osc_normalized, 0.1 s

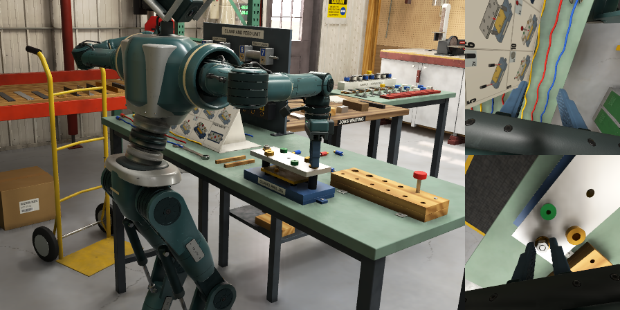R 230 -446 106, 1 -2 -100, 60 80 -1, 24. L 227 392 181, -1 0 -100, -100 0 1, 50. Base. Camera -748 -1394 506, 57 77 -28, 81 -59 3

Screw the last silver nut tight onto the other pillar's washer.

[0.000, 0.000, 0.000, -0.004, 0.004, 0.155, 0.56, 0.000, 0.000, 0.000, 0.000, 0.000, 0.000, 0.10, 0.000, 0.000, 0.000]
